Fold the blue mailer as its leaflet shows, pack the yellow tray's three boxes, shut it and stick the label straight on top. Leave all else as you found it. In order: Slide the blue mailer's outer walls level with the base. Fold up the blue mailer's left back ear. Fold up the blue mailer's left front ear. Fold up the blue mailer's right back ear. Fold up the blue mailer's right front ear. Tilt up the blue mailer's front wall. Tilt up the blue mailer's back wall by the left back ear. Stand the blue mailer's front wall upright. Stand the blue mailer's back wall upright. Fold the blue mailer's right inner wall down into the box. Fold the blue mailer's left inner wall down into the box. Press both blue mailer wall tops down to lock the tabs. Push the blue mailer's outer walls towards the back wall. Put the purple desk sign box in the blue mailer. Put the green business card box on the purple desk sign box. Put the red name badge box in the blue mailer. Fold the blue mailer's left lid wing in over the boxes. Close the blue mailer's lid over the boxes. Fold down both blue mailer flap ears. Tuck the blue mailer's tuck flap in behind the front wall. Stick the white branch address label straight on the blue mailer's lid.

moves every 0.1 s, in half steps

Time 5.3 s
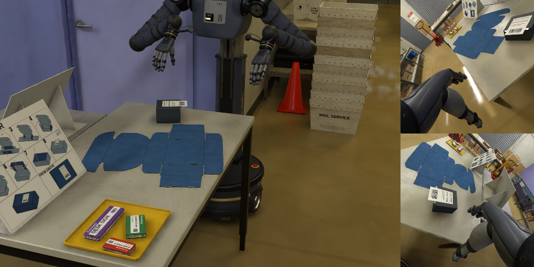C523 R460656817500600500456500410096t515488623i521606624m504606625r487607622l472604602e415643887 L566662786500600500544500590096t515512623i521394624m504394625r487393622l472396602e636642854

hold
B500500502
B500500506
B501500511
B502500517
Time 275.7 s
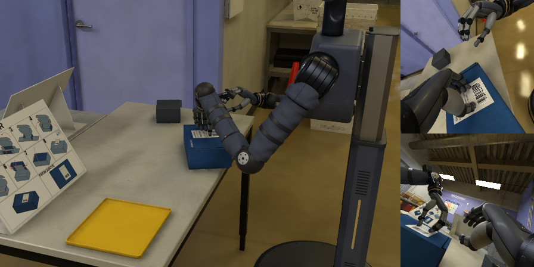C523 R529670715419541459459409489028t515525624i521568625m504568626r487569621l472571610e655679731 L510684681508600503512502401032t515477625i521430625m504430625r487429622l472427609e543674597

L499518497t500499500
L498508499
L499498497m499499500
L499486497
L505476499
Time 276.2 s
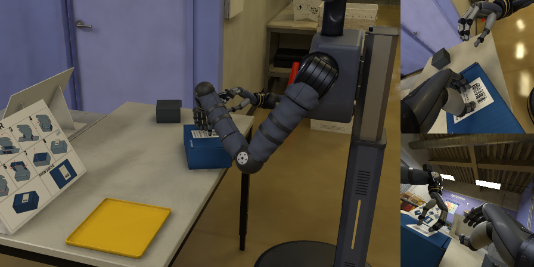C523 R529670715419541459459409489028t515525624i521568625m504568626r487569621l472571610e655679731 L510683681508600502512501401032t515477625i521430625m504430625r487429622l472427609e542674597

L536480505
L562492509m501501500
L549508508
L518522501
L500528500e518510497
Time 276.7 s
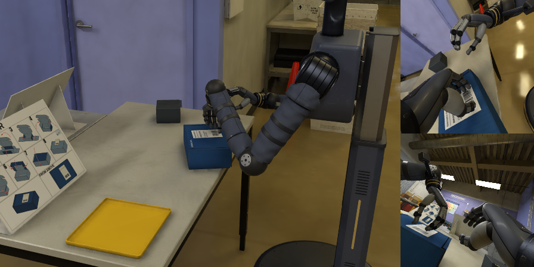C523 R529670715419541459459409489028t515525624i521568625m504568626r487569621l472571610e655679731 L520682682508600503512502401031t515476625i521430625m504430625r487429622l472427609e546676597

L498528499
L500518500
L500516500
R497502501 L500504500m499499500
L498490499
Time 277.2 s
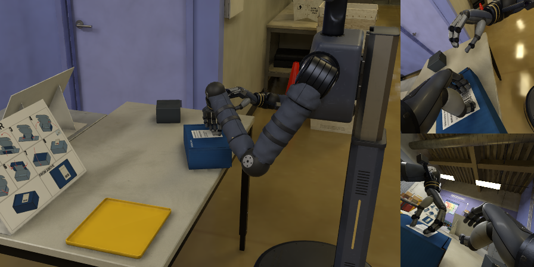C523 R529670715419541459459409489028t515525624i521568625m504568626r487569621l472571610e655679731 L520684682508600502512501401031t515477624i521430625m504430625r487429622l472427609e547677597

L500476500m499499501
L501466498e476484497
L501462494m501500500e465476488
L500460484e472480484
L505464449505494503500
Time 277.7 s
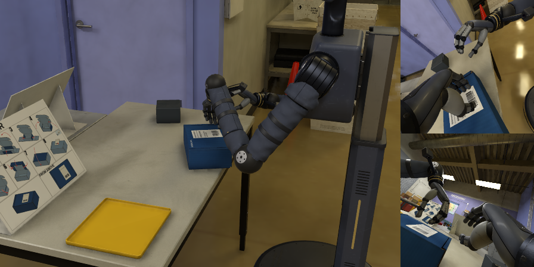C523 R529670715419541459459409489028t515525624i521568625m504568626r487569621l472571610e655679731 L520675680508600503512502401031t515476625i521430625m504429625r487429622l472427609e541673596

L508468412508490507500
L513474392509488508500
L513476389509488508500
L511478392508488507500e552498401
L509478394508488507500e560492403
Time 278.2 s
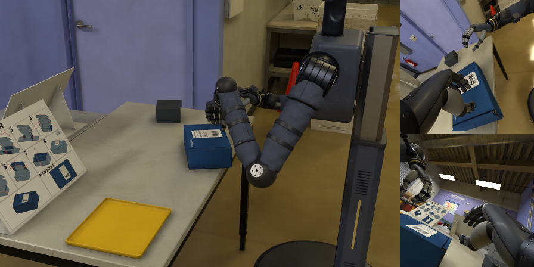C523 R529670715419541459459409489028t515525624i521568625m504568626r487569621l472571610e655679731 L522668654500599512522511403031t515476625i521430625m504429625r487429622l472427609e551674570

L511480392508490507500e570486402
L511480399508490507500e575482412
L507488437
L502498478
hold
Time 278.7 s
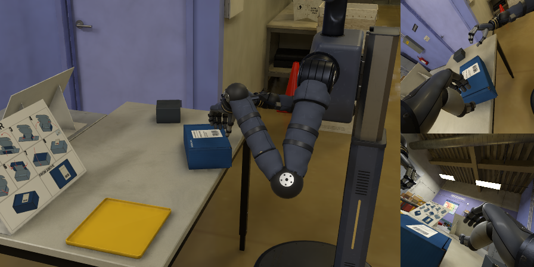C523 R529670714419541459459409489028t515525624i521568625m504568626r487569621l472571610e655679731 L524664634495598517528518406031t515476625i521430625m504429625r487429622l472427609e565671553

hold
hold
hold
L499500497
hold
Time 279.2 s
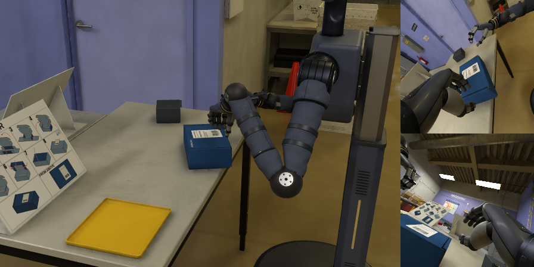C523 R529670715419541459459409489028t515525624i521568625m504568626r487569621l472571610e655679731 L524664634495598517528517406031t515476625i521430625m504429625r487429622l472427609e565670553

hold
hold
R507490516t500491501i500509501m500510500r500509500l500509500 L490494482t500509500i500492500m500492500r500492500l500492500
R514480531t500482500i500518500m500514500r500516501l500518500 L479490464t500517500i500483500m500485500r500488500l500484500
R518476536t500480500i500520500m500520500r500516501l500517499 L476488458t500518500i500482500m500484500r500482500l500483499
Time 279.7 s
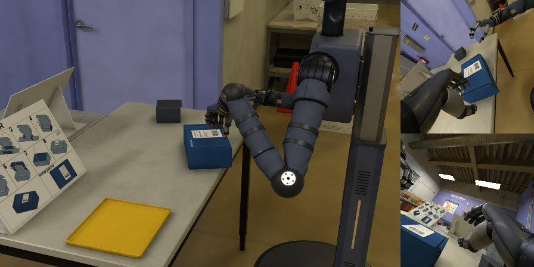C523 R531668718419541459459409489043t515518625i521576626m504576626r487576622l472580610e656677733 L521663630495598517528517406045t515483625i521423625m504423625r487423622l472419610e565669551

R518478536r500514500l501510499 L477488461m500488500
R518478536l500504499e515484523 L477490461
R516476535e515482523 L475490460
R515476537e511484521 L475488460
R515480534e511486516 L479488462
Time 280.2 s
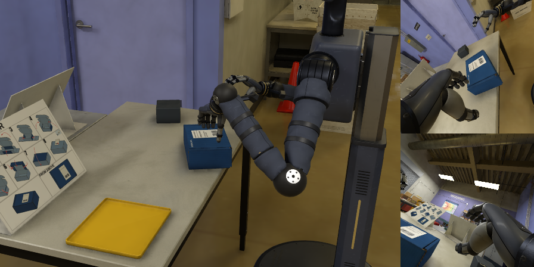C523 R536661729419541459459409489071t515504624i521590625m504589626r487590622l472590609e660673739 L514659619495598517528518406070t515496625i521411625m504411625r487410622l472409609e566665546

R511488521 L487494476
hold
hold
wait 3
L499500502
hold
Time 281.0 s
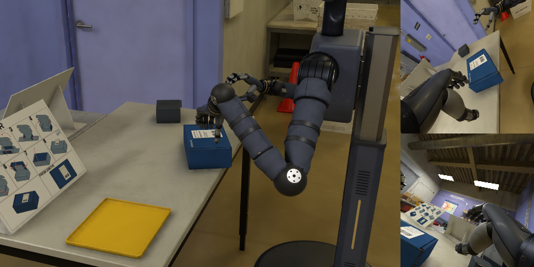C523 R537660730419541459459409489071t515504624i521590625m504589626r487590622l472590609e661672740 L513659617495598517528517406070t515496625i521411625m504411625r487410622l472409609e566664545

hold
hold
hold
hold
hold
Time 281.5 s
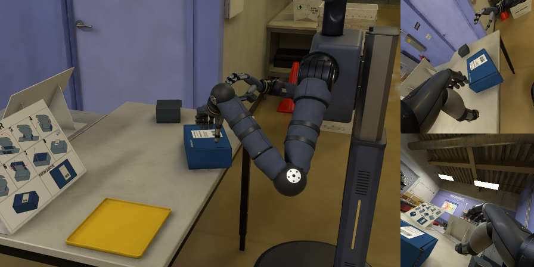C523 R537660731419541459459409489071t515504624i521590625m504589626r487590622l472590609e661672740 L513659617495599516528517406070t515496625i521411625m504411625r487410622l472409609e566664545

hold
hold
hold
hold
hold
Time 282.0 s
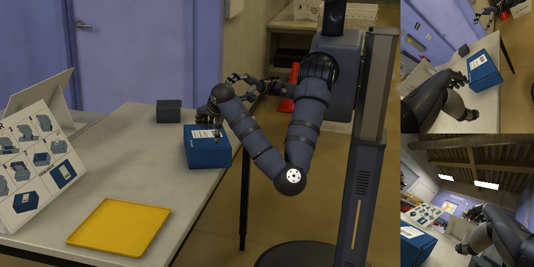C523 R537660731419541459459409489071t515504624i521590625m504589626r487590622l472590609e661672740 L513659617495599516528517406070t515496625i521411625m504411625r487410622l472409609e566664545

done
